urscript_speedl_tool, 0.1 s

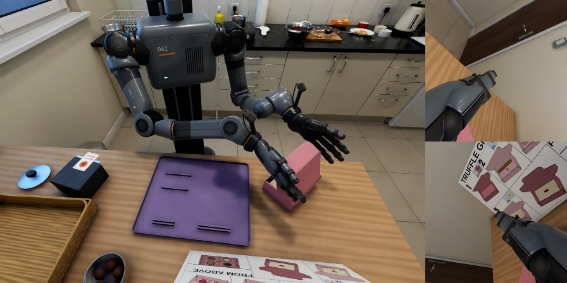R 249 421 322, 100 -4 -5, -3 44 -90, 26, tips 58 103 74, 33 143 96, 6 148 107, -22 144 97. L 314 423 373, -11 -4 -99, -88 -46 12, 28, tips 58 -103 74, 33 -143 96, 6 -153 101, -22 -144 97. Camera 1481, 0 73 69, 100 1 0

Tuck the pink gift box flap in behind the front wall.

speedl(in_tool([-0.012, -0.026, 0.031, 0.00, 0.00, 0.00]), a=5) # right
rq_move(185) # right
set_thumb([0.000, 0.000, 0.000]) # right
set_index([0.000, 0.000, 0.000]) # right
set_middle([0.000, 0.000, 0.000]) # right
set_ring([0.000, 0.000, 0.000]) # right
speedl(in_tool([-0.015, 0.022, 0.026, 0.00, 0.00, 0.00]), a=5) # left
rq_move(181) # left
set_thumb([0.000, 0.000, 0.000]) # left
set_index([0.000, 0.000, 0.000]) # left
set_middle([0.000, 0.000, 0.000]) # left
set_ring([0.000, 0.000, 0.000]) # left
